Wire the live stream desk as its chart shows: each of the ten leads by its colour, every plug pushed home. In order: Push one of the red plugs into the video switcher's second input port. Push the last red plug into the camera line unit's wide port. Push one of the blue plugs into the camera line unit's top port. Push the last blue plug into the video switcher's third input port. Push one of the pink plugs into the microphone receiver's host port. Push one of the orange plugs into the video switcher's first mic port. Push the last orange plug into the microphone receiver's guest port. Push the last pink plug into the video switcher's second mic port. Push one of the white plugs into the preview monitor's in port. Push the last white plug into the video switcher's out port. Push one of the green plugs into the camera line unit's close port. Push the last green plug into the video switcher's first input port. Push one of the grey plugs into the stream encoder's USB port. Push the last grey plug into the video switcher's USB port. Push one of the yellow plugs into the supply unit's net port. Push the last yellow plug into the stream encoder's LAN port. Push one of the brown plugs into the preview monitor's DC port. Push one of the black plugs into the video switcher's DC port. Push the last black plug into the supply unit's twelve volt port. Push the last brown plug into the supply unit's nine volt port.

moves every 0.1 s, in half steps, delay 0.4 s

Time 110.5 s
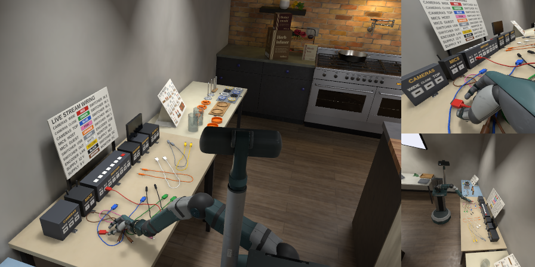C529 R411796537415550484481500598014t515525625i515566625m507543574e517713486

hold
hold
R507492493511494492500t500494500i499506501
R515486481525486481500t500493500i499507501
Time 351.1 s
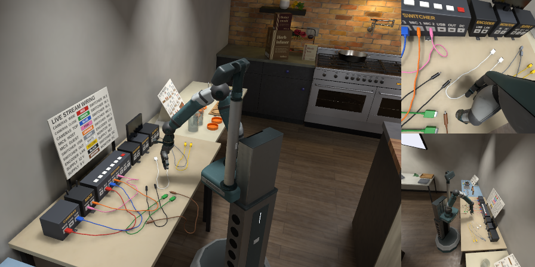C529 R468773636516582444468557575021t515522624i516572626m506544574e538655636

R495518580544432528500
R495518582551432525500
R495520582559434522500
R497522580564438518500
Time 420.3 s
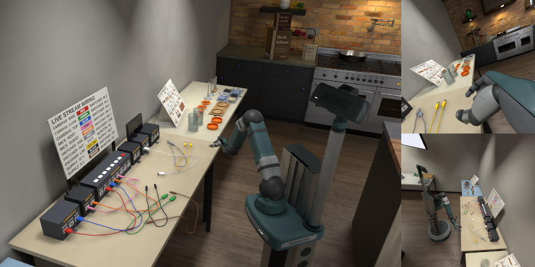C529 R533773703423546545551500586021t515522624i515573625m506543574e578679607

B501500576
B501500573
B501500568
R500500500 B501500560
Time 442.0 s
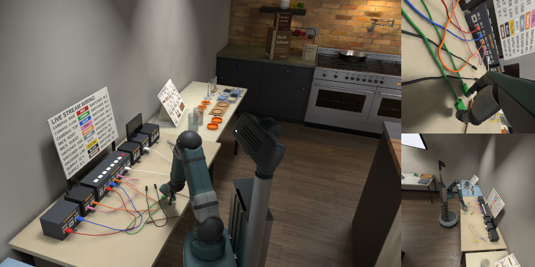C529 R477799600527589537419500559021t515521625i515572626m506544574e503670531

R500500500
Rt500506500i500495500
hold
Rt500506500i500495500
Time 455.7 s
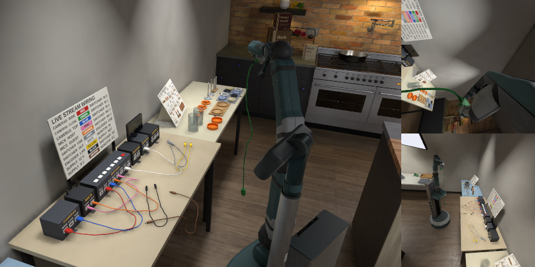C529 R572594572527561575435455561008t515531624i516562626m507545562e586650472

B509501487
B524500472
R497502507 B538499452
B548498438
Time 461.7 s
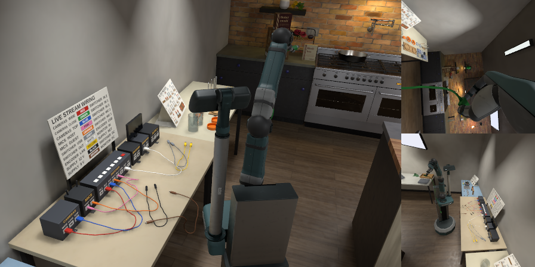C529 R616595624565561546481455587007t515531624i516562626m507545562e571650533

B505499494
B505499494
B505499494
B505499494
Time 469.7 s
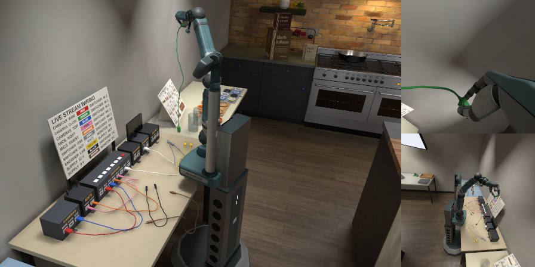C529 R483596750504562579419456538008t516531624i516561625m507545562e528650660

R427532392483460485500t503524491i504477491
R434532386483458483500t504526490i505475489
R443532380484458481500
R451532377486458478500
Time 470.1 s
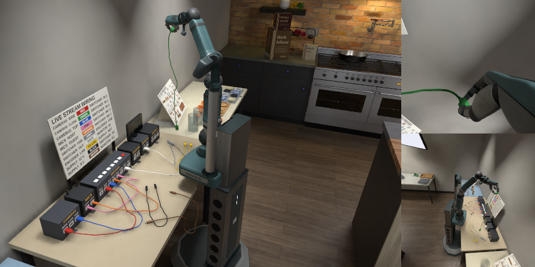C529 R467601733491568572409465521007t515531624i516561625m507545562e529650659

R462534373486456478500t503526490
R471536369488456478500
R483536365490454478500
R493536365491454475500
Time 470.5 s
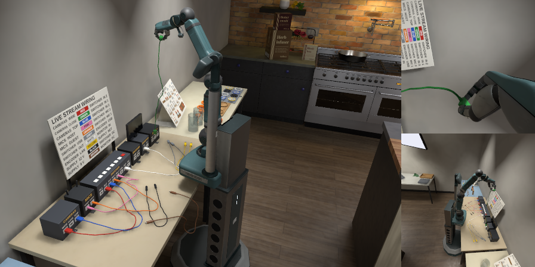C529 R454608710481577560402479496007t515532624i515561625m507545562e529650660

R506536367493454475500
R515538365495452472500
R528540367498452470500
R535544371500450469500
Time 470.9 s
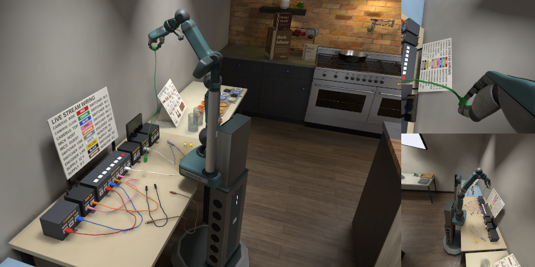C529 R450616683477585548406495466007t515532624i515561625m507545562e529650661

R536552377504452469500
R536562379506454468500
R529576385507458472500
R524586388508460476500
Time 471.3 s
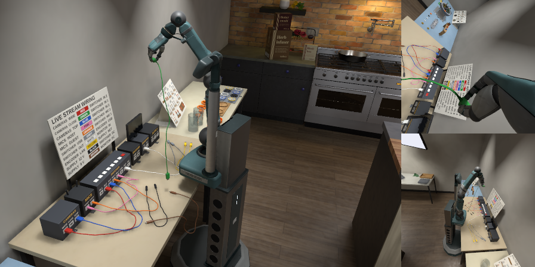C529 R453625657480589541424512436007t515532624i515561625m507545562e528650661

R522590390508464480500
R518592391507466484500
R514592392504468489500
R513592394503472493500
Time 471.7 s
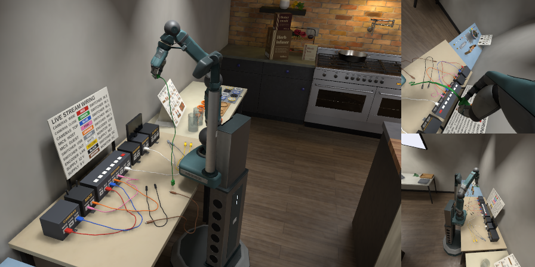C529 R459639635486590541453530417007t515532624i515561625m507545562e530650662

R505592395502476498500
R493592398500480500500
R483592399498484500500
R476592403498488500500
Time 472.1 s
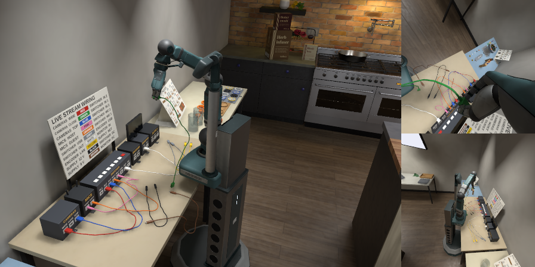C529 R461659614485589543478539411007t515532624i515561625m507545562e530650664

R468592406498490500500
R463592409496492503500
R458592414495494505500
R452592419493496505500
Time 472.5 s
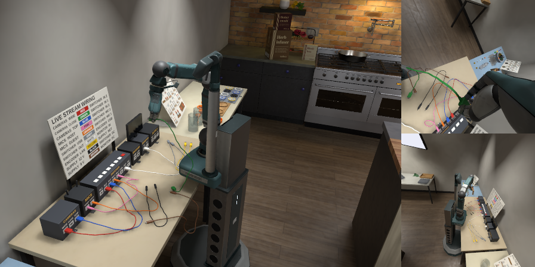C529 R458678593480589541491540409007t515532624i515561625m507545562e526650660

R445592423491498508500
R441592426490498510500
R438592428488500510500
R435592433486500513500
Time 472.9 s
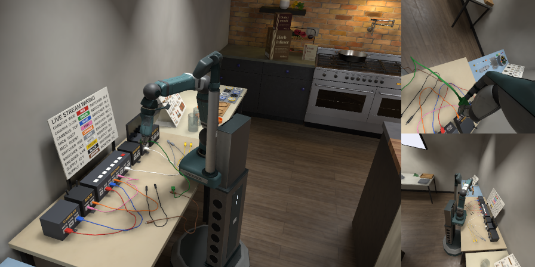C529 R449698575477589538495538408007t515532624i515561625m507545562e517651650

R431592436486502513500
R430592440486502513500
R425592445486502513500
R421592450486504513500
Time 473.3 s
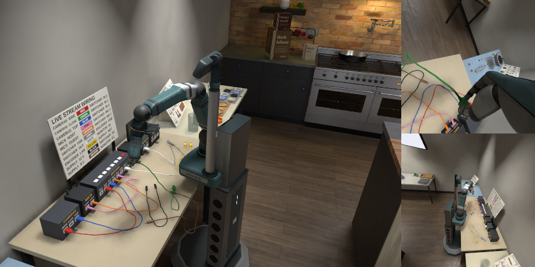C529 R435718559471590532493531405007t515532624i515561625m507545562e508656638

R418594452486504513500
R417594457486504513500
R414592465486506515500
R410592476486508515500
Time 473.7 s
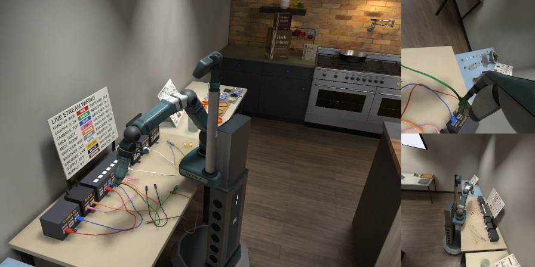C529 R419737546464590525489522403007t515532624i515561625m507545562e497663627

R407594483486508515500
R406592489486508515500
R416588495488508514500
R427582501490508512500
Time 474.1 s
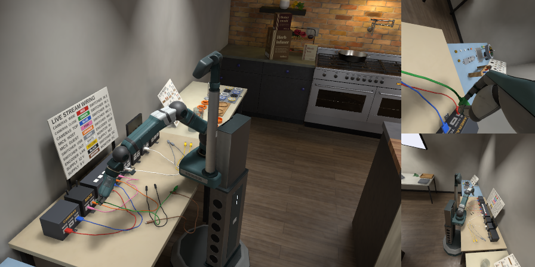C529 R401757537458589518484512402007t515532624i515561625m507545562e485675618

R442572507493506507500
R455564510497504505500
R469548510498504502500
R481534508t503523491i504478491
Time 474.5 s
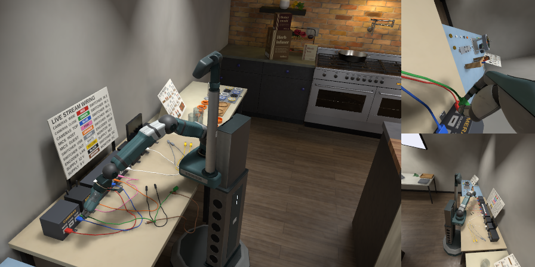C529 R383776535451586514478503403007t515532624i515561625m507545562e473692612

R491516506t502516495i503485495
R496506503t502511497i502489497
hold
hold
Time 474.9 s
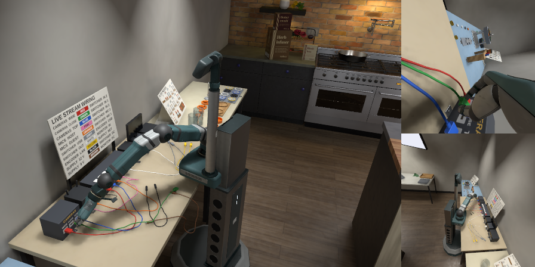C529 R374788537450585514474500403007t515532624i515561625m507545562e467704610

R498502500497508493500
R496506499493516485500
R493510497491518483500
R493510497491518483500
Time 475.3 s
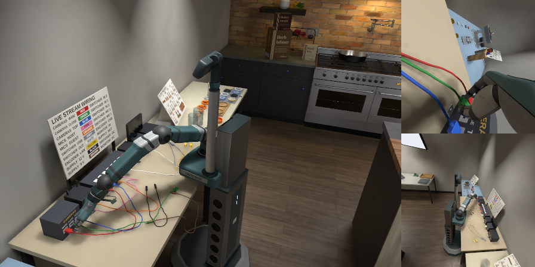C529 R373790537449585514474500403007t515531624i516562626m507545562e466706610

hold
R500500500497504496500
hold
R500500500500500500500
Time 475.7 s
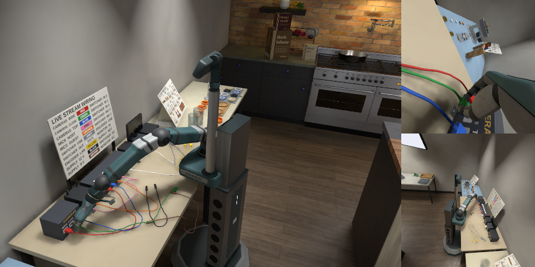C529 R373792537460590514464499407007t515531624i516562626m507545562e465709609

hold
R502498500
R513484493500500498500
R526470485499500496500
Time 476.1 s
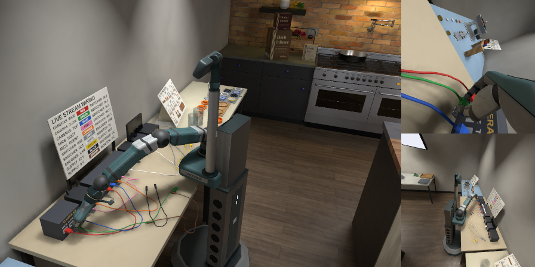C529 R373792537463592514460498408007t515531624i516562626m507545562e464711609

R547464471499498494500
R570468459499496492500
R582492450496496491500
R584522448496496491500t501513496i501487496
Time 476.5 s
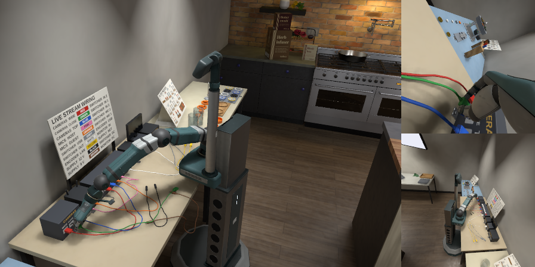C529 R374790535464592514460498408007t515531624i516562626m507545562e465710609

R569550457498498490500t501512496i501488496
R553564466499500492500
R531554480499500494500
R515534491
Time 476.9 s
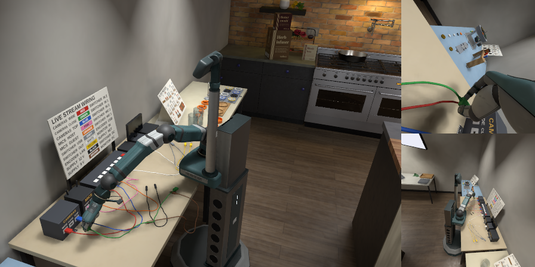C529 R389787526469594511462499407007t516531624i516562626m507545562e470703606

R506516497t501512497
hold
R502500500
hold
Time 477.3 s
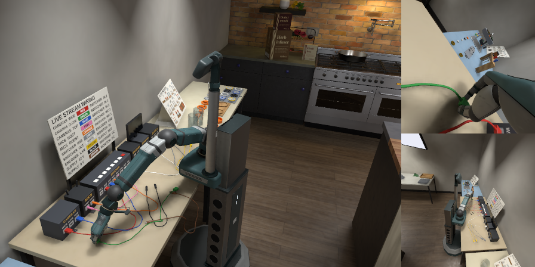C529 R399798520474596511463500407007t515531624i515562625m507545562e473707602

Rt501509497i502491497
Rt500503499i500497499
Rt500499500i500501500
Rt500497500i499503500
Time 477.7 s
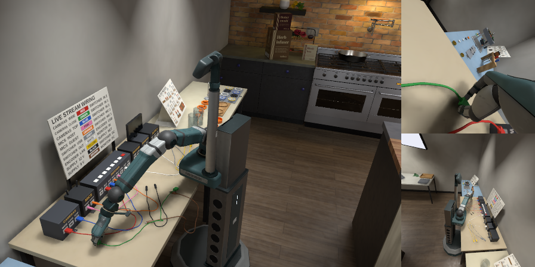C529 R399800520474596510463500407008t515531624i515562625m507545562e473708601

Rt500495500i500505500
Rt500490500i500510500m500499505
Rt500493500i500508500m500499504
Rt500496500m500499508
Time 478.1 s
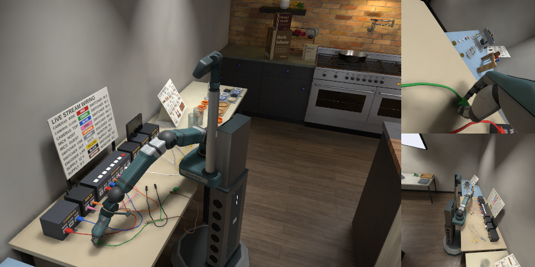C529 R399800520474596510463500407010t515529624i515563625m507545562e473708601

Ri500501500m500499507
Rm500499507
hold
hold
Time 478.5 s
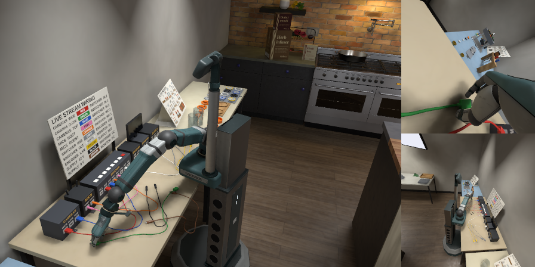C529 R399800520474596510463500407022t515521624i515572625m507544566e473708601

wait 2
R502498500
R506488499
R513472495500498500500
R530452488500494500500
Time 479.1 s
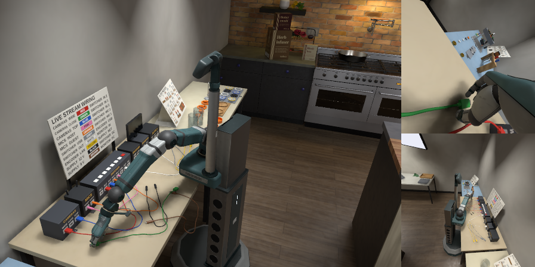C529 R399800520474596510463500407021t515521624i515572625m507543574e473708601

R546440483502492500500
R546450483502494500500
R538472487500494498500
R521490492
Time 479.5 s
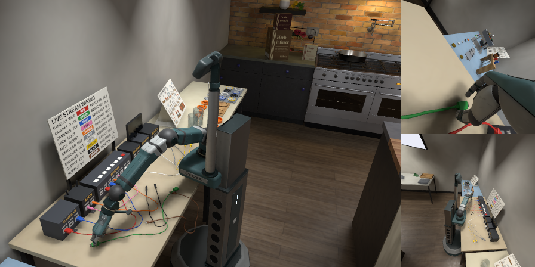C529 R401796519474596510464500407021t515521624i515572625m507543574e474706601

hold
R502500500
R502500500500500500500
R504498501t500505500i500495500
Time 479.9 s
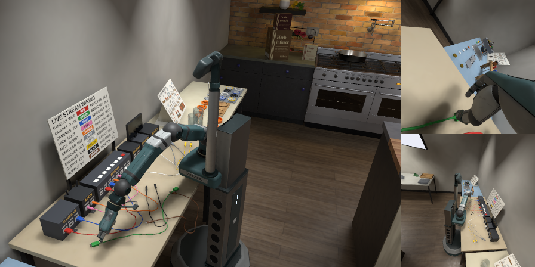C529 R410787516473596509469500405021t515521624i515572625m507543574e479697602

R516490511498502498500
R535480522497506494500i500495500
R562470537494510491500t500504500i500494500
R585470551490514488500t500503500i500495500
R597478559489516486500t500503500i500494500
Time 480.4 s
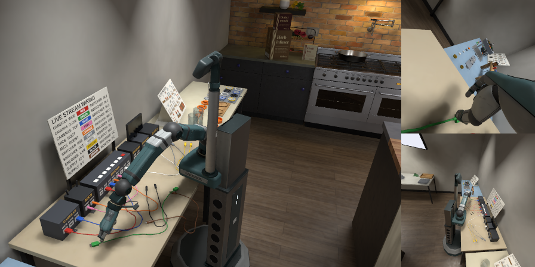C529 R411787516474596509469500405020t515522624i515572626m507543574e480697602

R601488562491516483500t500504500i500494500
R603502562491514483500i501494500
R601512561491514485500t500504500i501494500
R591528554491512485500t500504500i501494500
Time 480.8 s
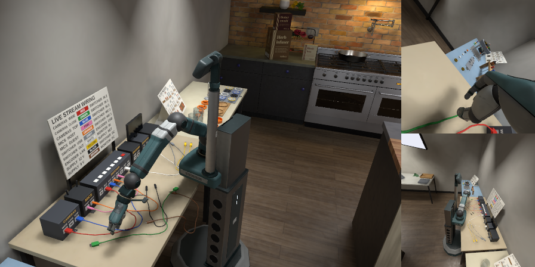C529 R423782523480598505462497407011t515527624i515565626m507543574e487683608

R576540545493510487500t500504500i501494500
R548540528496506491500t500504500i501494499
R525530512499504494500t500504500
R509516504t500504500
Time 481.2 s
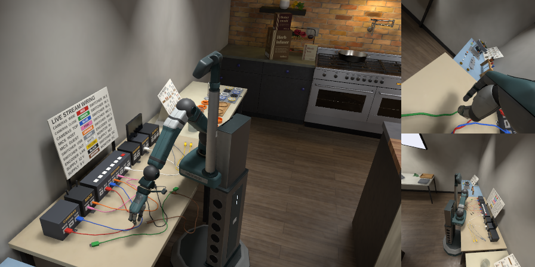C529 R445781536491600499452494413004t515531624i516558626m507543574e497669617

Rt500504500
Rt500504500
Rt500505500
R500502500t500503500
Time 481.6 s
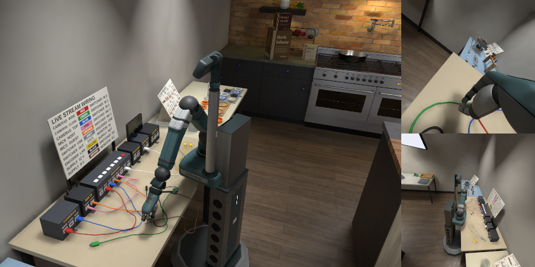C529 R457789543497600495447494416000t515536624i517551625m507543574e499668617

R496508501t500505498i500496499
R491514504500502500500m500500497
R483526505500504500500
R479534506500504500500t500504499m500500497
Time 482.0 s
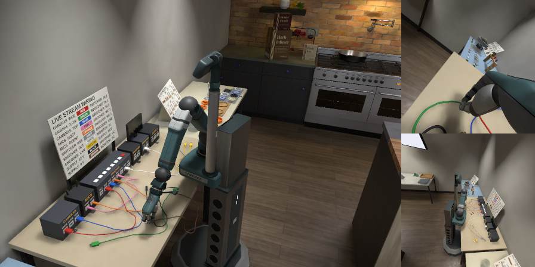C529 R457790543497600496447495416000t515539625i517552625m507543574e499668617

R483540505i501496499m500500497
R487540505500502500500
R489532494
R488522482
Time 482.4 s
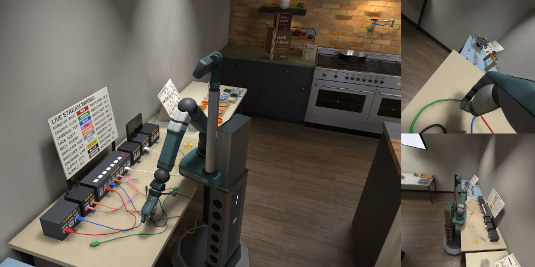C529 R455793543497600496445495416000t515540624i517551625m507543572e497670615

R486510470i500495499
R483506463500498500500t501507498i501494498
R480504459t502512496i502489496m500501499
R480506457t502516495i503486495m500500497
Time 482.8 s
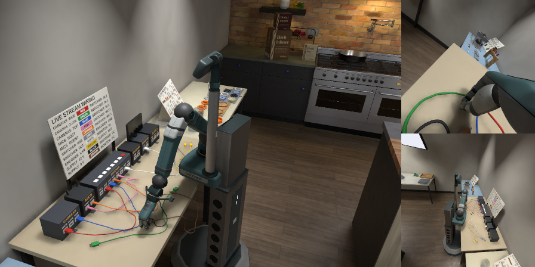C529 R452801543497600496444495417000t515540624i517551626m507543569e493676611

R480506457498498500500t502517495
R482504457i500487494m500500497
R482504459m500500497
R480502459500498500500i496493497m500501498
